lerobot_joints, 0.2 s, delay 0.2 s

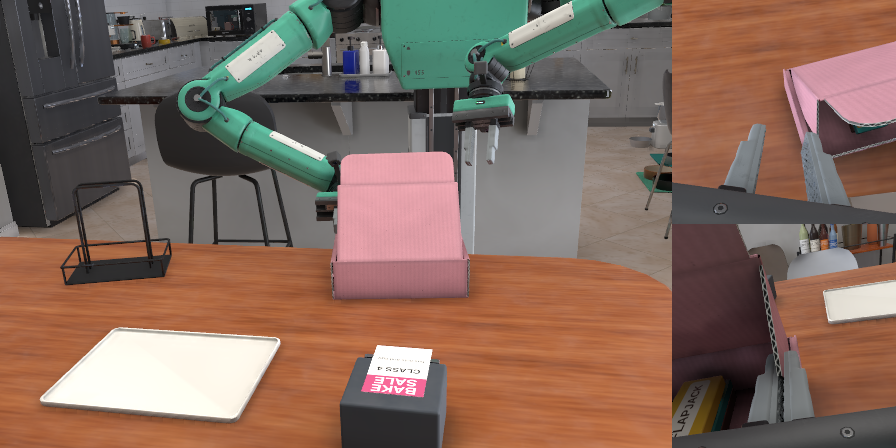R joints 34 55 -99 119 -58 -80 116, 472 -252 106, 99 -2 -12, -2 -100 -1, 2. L joints 97 16 -122 135 35 -81 107, 433 18 225, 62 -15 -77, -40 -91 -15, 31. Torso joints 707. Base. Camera 1685 -176 542, -94 -7 -33, -5 100 -5
{"right_j1.pos": 34.0, "right_j2.pos": 55.3, "right_j3.pos": -98.8, "right_j4.pos": 118.7, "right_j5.pos": -57.5, "right_j6.pos": -80.3, "right_j7.pos": 115.9, "right_grip.pos": 2, "left_j1.pos": 97.2, "left_j2.pos": 15.8, "left_j3.pos": -121.7, "left_j4.pos": 135.4, "left_j5.pos": 34.7, "left_j6.pos": -81.3, "left_j7.pos": 106.7, "left_grip.pos": 28, "t1.pos": 706.9, "forward.pos": 0.0, "left.pos": 0.0, "turn_left.pos": 0.0}

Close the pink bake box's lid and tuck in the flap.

{"right_j1.pos": 33.9, "right_j2.pos": 55.2, "right_j3.pos": -98.8, "right_j4.pos": 118.6, "right_j5.pos": -57.9, "right_j6.pos": -80.6, "right_j7.pos": 115.9, "right_grip.pos": 3, "left_j1.pos": 108.2, "left_j2.pos": 18.6, "left_j3.pos": -120.4, "left_j4.pos": 132.0, "left_j5.pos": 52.4, "left_j6.pos": -64.1, "left_j7.pos": 82.4, "left_grip.pos": 66, "t1.pos": 706.4, "forward.pos": 0.1, "left.pos": -0.2, "turn_left.pos": 0.0}
